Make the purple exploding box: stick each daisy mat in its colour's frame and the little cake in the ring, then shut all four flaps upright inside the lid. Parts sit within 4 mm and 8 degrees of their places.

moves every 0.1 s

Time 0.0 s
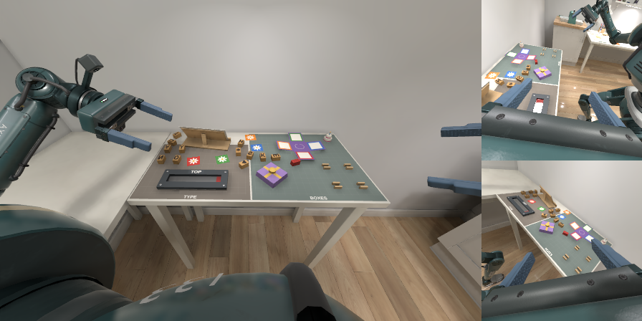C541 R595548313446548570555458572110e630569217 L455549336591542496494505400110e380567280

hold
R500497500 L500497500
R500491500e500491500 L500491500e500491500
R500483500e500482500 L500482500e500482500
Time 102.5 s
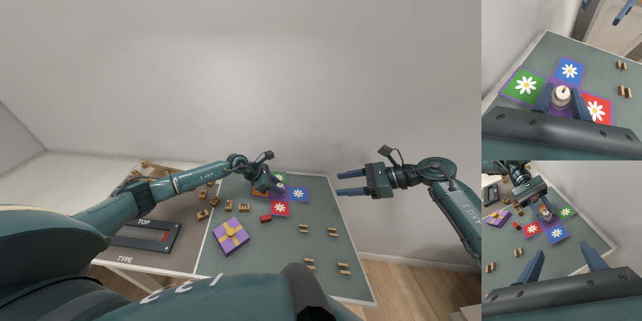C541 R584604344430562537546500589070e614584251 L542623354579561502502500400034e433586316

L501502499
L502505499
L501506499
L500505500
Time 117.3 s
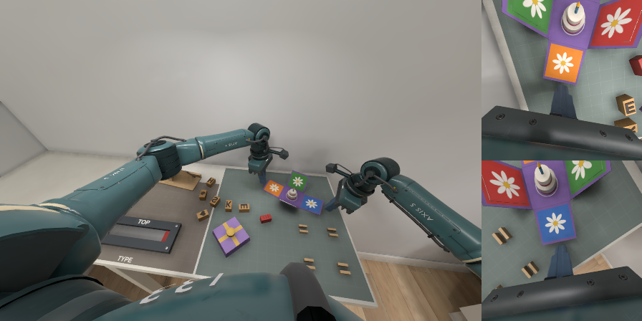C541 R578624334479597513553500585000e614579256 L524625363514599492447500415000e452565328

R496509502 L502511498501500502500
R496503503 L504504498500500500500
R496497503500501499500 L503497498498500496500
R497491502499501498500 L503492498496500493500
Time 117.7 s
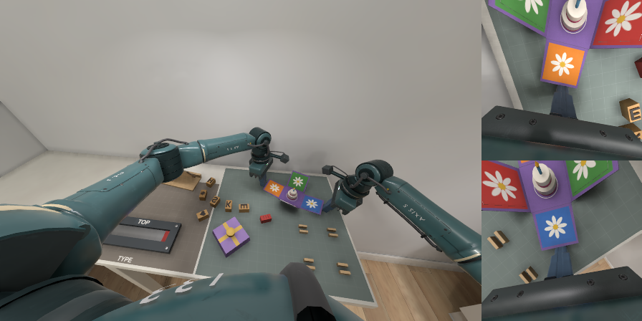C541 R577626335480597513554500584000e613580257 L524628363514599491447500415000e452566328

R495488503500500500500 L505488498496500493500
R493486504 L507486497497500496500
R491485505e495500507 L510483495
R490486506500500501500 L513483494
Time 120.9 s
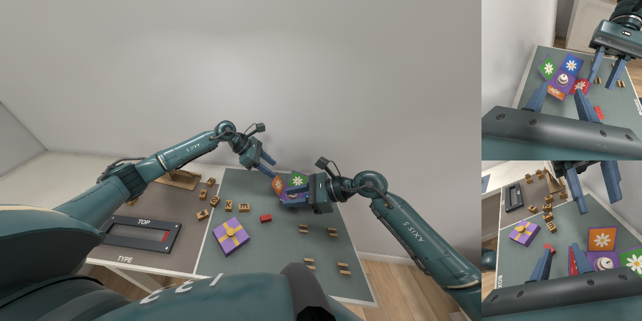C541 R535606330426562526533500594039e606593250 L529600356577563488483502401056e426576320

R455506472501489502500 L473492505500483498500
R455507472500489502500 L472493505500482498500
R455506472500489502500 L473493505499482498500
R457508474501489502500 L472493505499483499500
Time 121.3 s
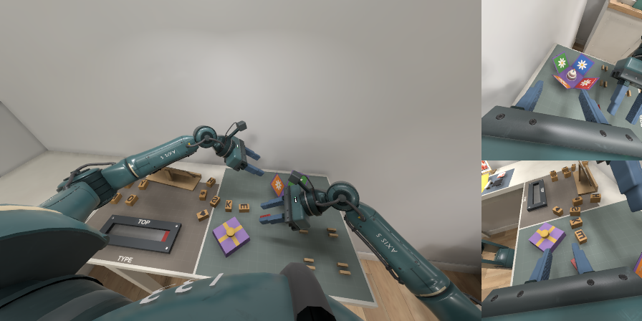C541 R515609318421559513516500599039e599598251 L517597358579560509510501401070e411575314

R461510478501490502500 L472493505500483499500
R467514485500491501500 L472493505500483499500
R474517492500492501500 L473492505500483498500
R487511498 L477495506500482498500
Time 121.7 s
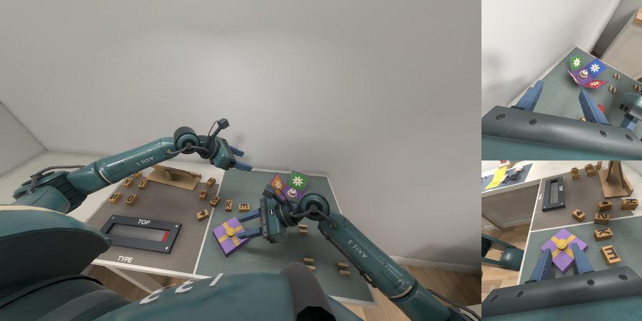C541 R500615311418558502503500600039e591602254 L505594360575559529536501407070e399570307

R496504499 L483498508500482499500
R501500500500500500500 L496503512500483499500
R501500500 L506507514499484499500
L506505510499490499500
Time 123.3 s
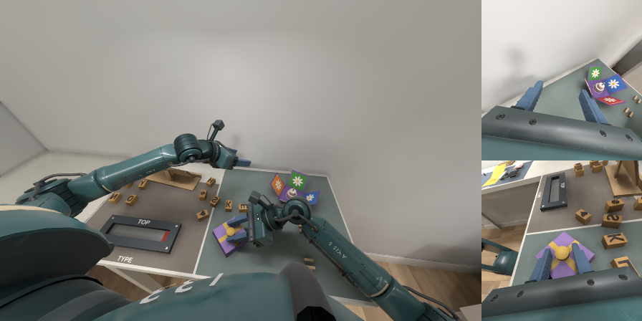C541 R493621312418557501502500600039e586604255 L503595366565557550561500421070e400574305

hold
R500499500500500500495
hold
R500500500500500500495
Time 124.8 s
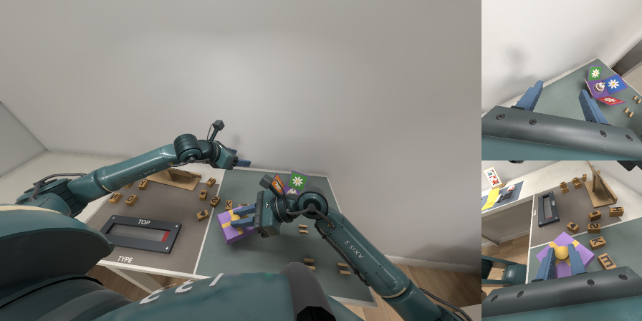C541 R498605315417554514521507598025e589603254 L503595366565557550561500421070e400575305

R533475521495516505500
R540485524495516505500
R544494526495516505500 L502502498500501500500
R545498528495516504500 L509512487500506500500
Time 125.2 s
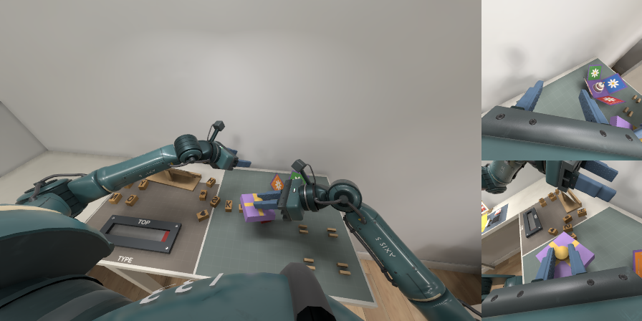C541 R516599326419549530543516589025e596600250 L503596365566557549560500420070e400575305

R546498528495516504500 L517524475500512501500
R547499528495517504500 L522531467500516500500
R546499527495517504500 L524533465500518500500
R546499527496516504500 L524534465500518500500
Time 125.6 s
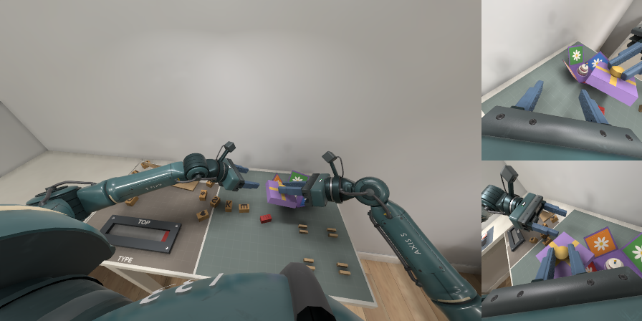C541 R537598338425547546562526574025e602598247 L513609351575557532539500408070e402579304

R547499528495516504500 L524532469500517500500
R547499527495516504500e505497499 L525525481500515500500
R547499527495516504500 L525518492500512500500
R545499526495516504500 L517510498500507500500
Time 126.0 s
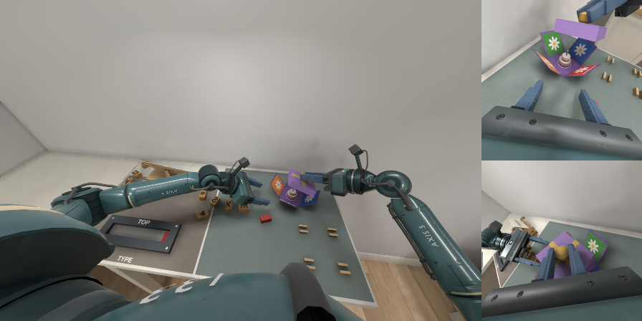C541 R558598350435547560576536555025e605596246 L524619343581557515519500402070e408583307

R541499524496515504500
R533505518497514503500
R524510513497511502500
R512508507498507501500
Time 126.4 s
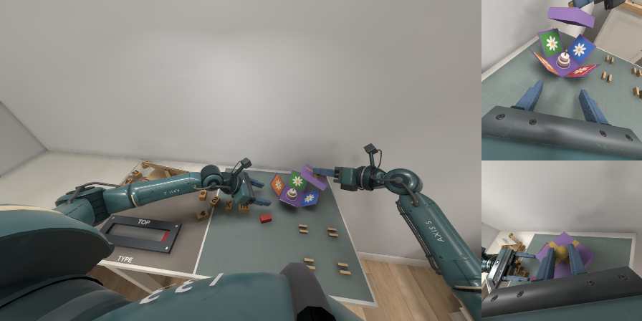C541 R571600357444547568582541538025e606595247 L524619343581557515518500402070e410583307

hold
R500500500500500500500
hold
hold
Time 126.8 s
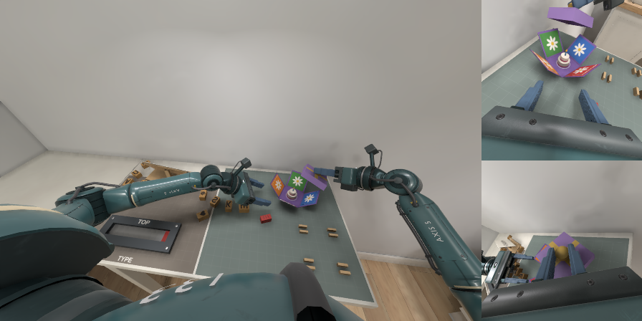C541 R571600357445547569583542538025e606595247 L524619343581557515518500402070e410583307

R503506498501501500500 L507501502
R505512497502501500500 L514502503
R503514498502501500500 L516501503e514502507
R499510499 L514500503
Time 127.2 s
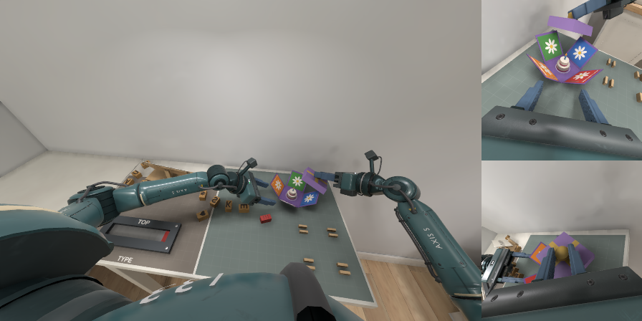C541 R572605356446545571583541537025e605597244 L529620345581557515518500402070e414584309

R492505498 L511499502
R489499497 L510499502
R487496497 L510497502
R485494497 L511495502
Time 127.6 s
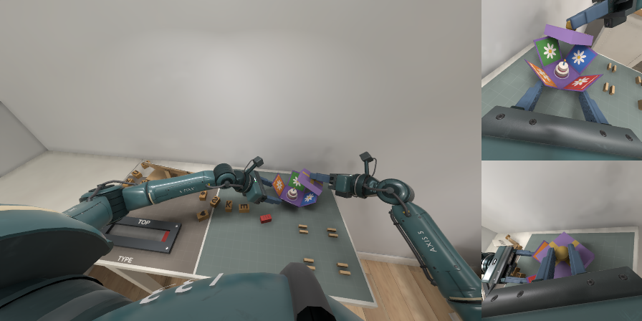C541 R568605355446546571584541537025e604598244 L534619345581557515518500402070e419585311

R483494496 L513494503
R482494495 L514495504
R483495495 L514496503
R484496496 L514497503
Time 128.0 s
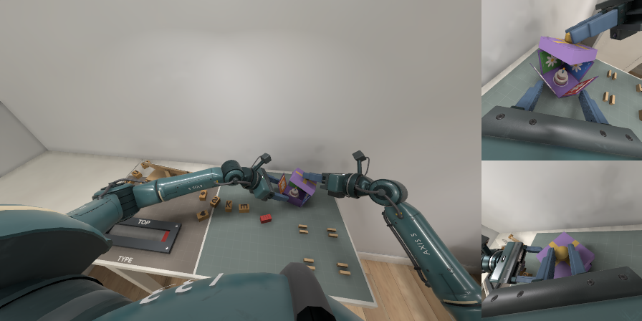C541 R560602353446546571584541537025e603599244 L540617347581557515518500402070e424586313

R486498497 L512498503
R489499498 L511499502
R492499498 L509500502
R494499498 L507500501
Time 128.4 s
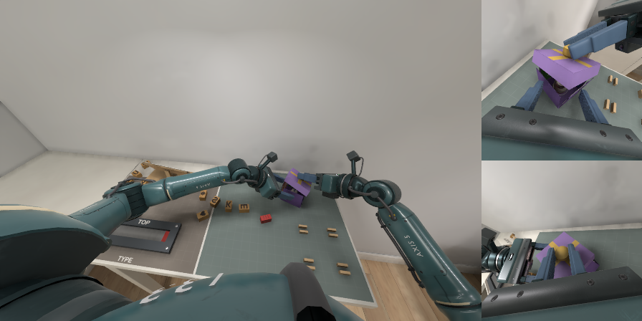C541 R556602352446546571583541537025e602600244 L545617348581557515518500402070e429587314

L503500501
R499500500
hold
hold
R500501500501498498500 L502500500500499500500
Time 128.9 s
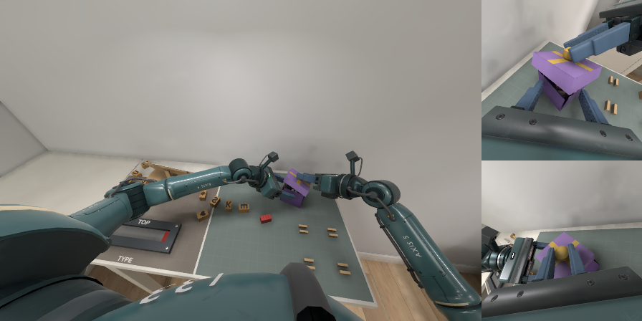C541 R555602352446546571583541537025e602600244 L545617348581557515518500402070e430587315

R500503500501496496500 L504500500500497500500
R499504500502497492500 L503500499500497500500
R497505499503499489500
R496505498504500487500 L500501500
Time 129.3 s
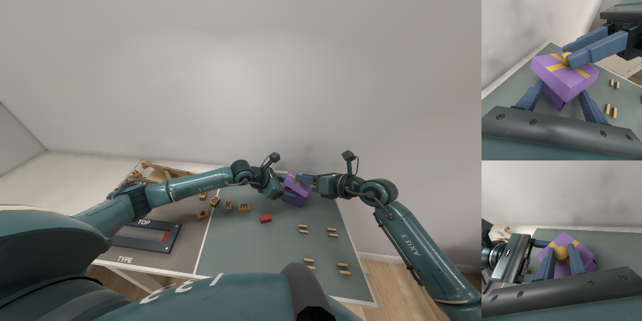C541 R554603352449550570586529542025e602599245 L546617348580557518521500402070e431588314

R496505499504500487500 L499503500
R497504499503500490500 L496505499
R497503499502500492500 L491505499
R498503500502500493500 L485503497
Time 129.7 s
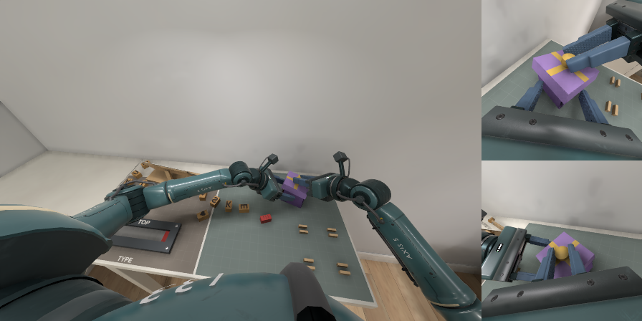C541 R553605352458554573590513543025e602599245 L544619347580557518521500402070e429588313

R499503500502500494500 L481502496
R499503499501500496500 L479501495
R499502499500500498500 L481500495
R499501500500500499500 L489500497
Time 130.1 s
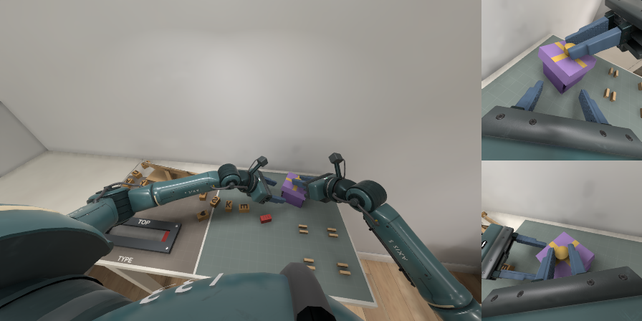C541 R553606351461555574590506543025e602599245 L536619345580557518522500402070e421587311

hold
L500500500
hold
hold
R501501499501499497500
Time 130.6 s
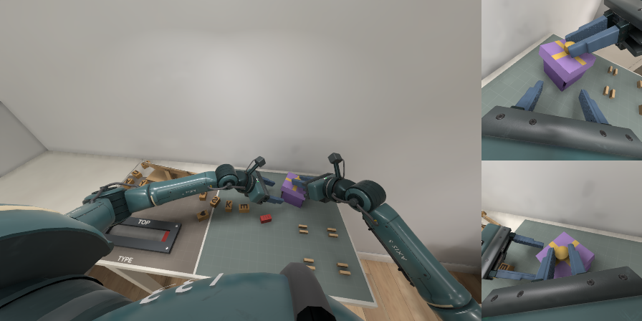C541 R552607352461556574590506543025e601599245 L535619345580557518521500402070e420587310

R502503498502499495500
R502505499501500495500
R500507499500500497500
R499506500
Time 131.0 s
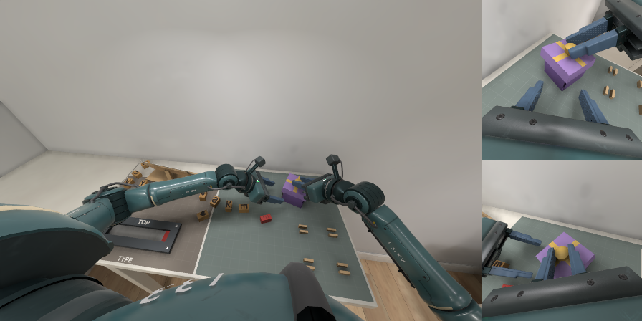C541 R553608351464556575590499543025e602599245 L535619345580557518521500402070e420587311

hold
R500505500499500499500
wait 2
R500503500
R500501500499500500519
hold
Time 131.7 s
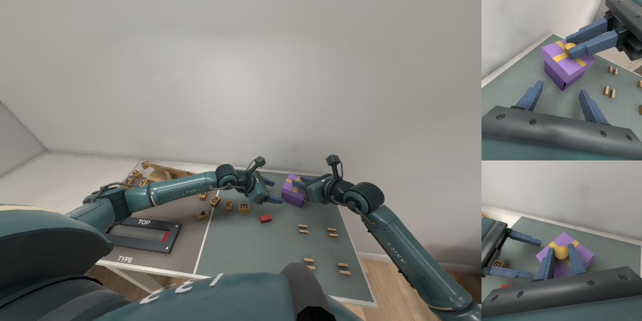C541 R553608351465556575590499543025e602599245 L535619345580557518521500402070e420587310

hold
hold
R500498499 L498499500
R502491494 L492492498
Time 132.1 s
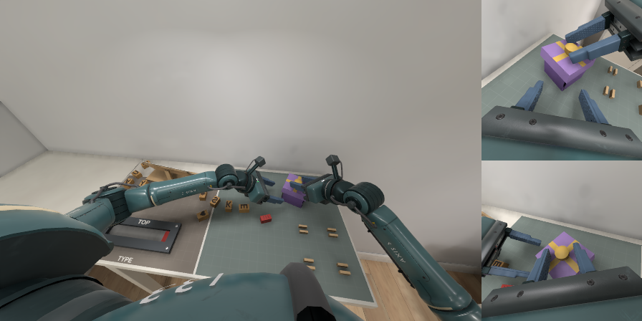C541 R553608351465557574590499544044e602599245 L535619345580557518521500402070e420587310

R505482488 L484484496
R509478480 L479478496
R513477474 L477476495
R516477469 L478478495e477482498
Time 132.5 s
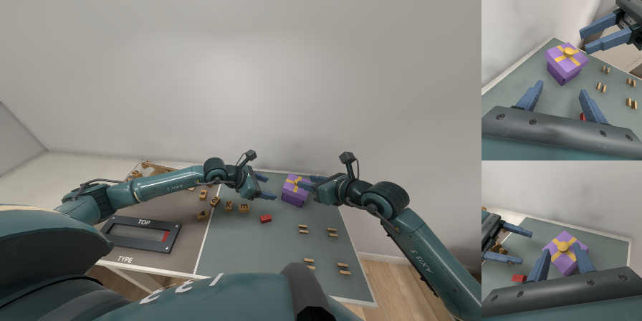C541 R557599343465556575590499543044e608596240 L526610343580557518522500402070e411582309

R517477467 L480480495
R515480469 L483482496
R512484475 L486485497
R506491486 L492492498
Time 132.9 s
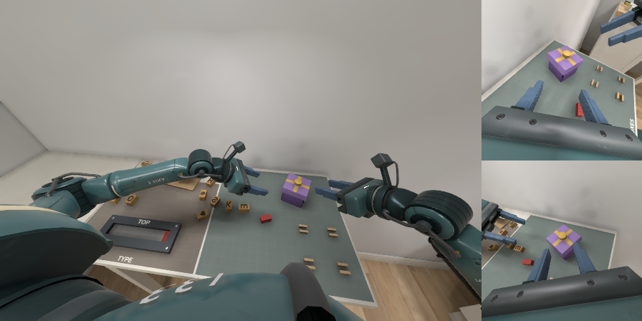C541 R563590330465556575590499543044e616591229 L518602342580557518522500402070e403575308

R502497496
hold
hold
hold
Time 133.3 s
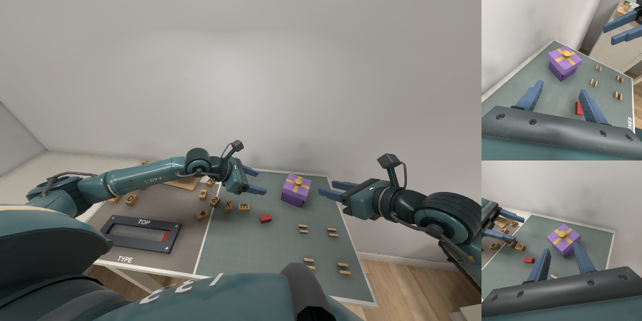C541 R564589328465556575590499544044e617590228 L518601341580557518522500402070e403575308

hold
hold
hold
hold
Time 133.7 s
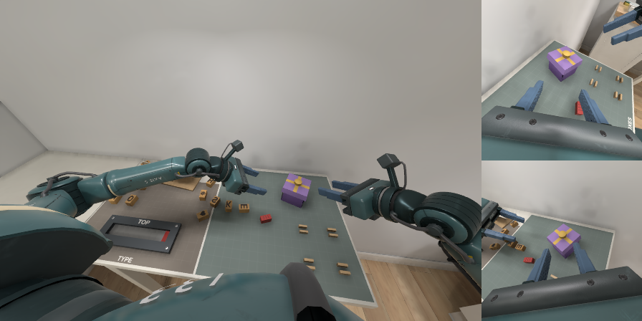C541 R564589329465556575590499544044e617590228 L518601341580557518522500402070e403575308

hold
hold
hold
hold
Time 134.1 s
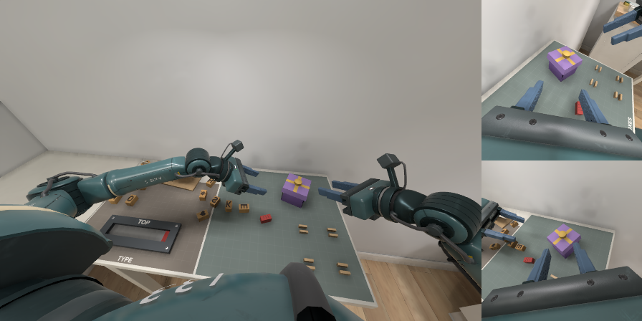C541 R564589329465556575590499544044e617590228 L518601341580557518522500402070e403575308

done
